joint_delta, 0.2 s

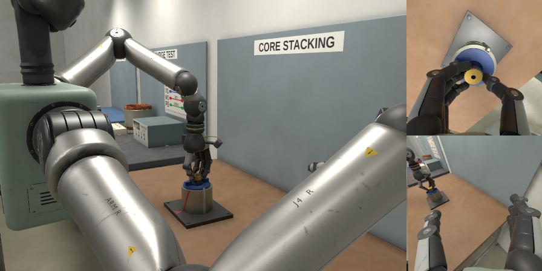R joints -2 70 38 96 -74 33 147, 527 -445 301, 61 72 -33, 75 -66 -4, 126, tips 0 -75 145, 23 74 147, 0 74 147, -23 74 147. L joints 130 20 -132 107 -55 28 -165, 518 125 136, 0 0 -100, -92 -40 -1, 31, tips 0 23 145, 23 -15 145, 0 -25 147, -23 -16 145. Torso joints 714. Base. Camera -37 -800 499, 52 83 -21, 85 -53 -1

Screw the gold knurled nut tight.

L500501500499498501505485t500495498i500500501m500506498r500500500 B500500500
